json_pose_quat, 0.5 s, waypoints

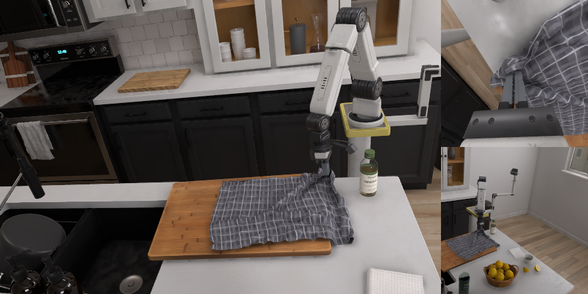R 418 -171 80, 1 13 -99, 97 -26 -3, 2. Camera 1486 -233 819, -84 -23 -49, -17 97 -16
{"arm": {"position": [0.418, -0.171, 0.080], "rotation": [0.049, -0.793, -0.606, -0.041], "gripper": 0.002}}

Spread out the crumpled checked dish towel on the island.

{"arm": {"position": [0.415, -0.148, 0.086], "rotation": [0.127, -0.930, -0.341, -0.059], "gripper": 0.003}}
